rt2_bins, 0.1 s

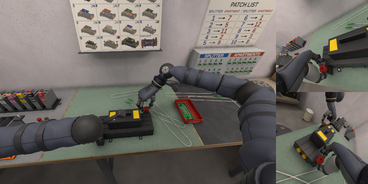R 511 -220 71, 0 0 -100, -3 100 0, 23, tips 15 29 124, 24 69 126, 6 66 126, -10 40 66, -21 39 60. L 438 37 71, 0 -1 -100, -98 -22 0, 22, tips 15 -28 125, 24 -64 126, 6 -66 126, -10 -40 66, -21 -39 60. Base. Head -20 39. Camera 132 -31 518, 73 -27 -63, -35 -94 0

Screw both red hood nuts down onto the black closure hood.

0 128 128 127 129 127 93 239 129 133 126 128 125 127 128 126 127 128 128 126 128 128 126 128 128 128 128 128 92 241 128 122 126 127 130 126 128 131 127 128 128 126 128 128 127 128 128 128 128 128
